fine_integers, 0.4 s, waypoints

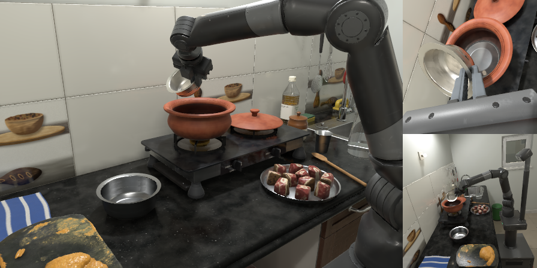R 641 164 365, 53 -51 -68, -83 -47 -29, 10. Camera -208 766 551, 76 -56 -33, -59 -81 0
64120,16389,36518,22896,-15324,11841,1036

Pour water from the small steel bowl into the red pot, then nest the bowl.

61196,26192,33980,24545,-17718,8909,31
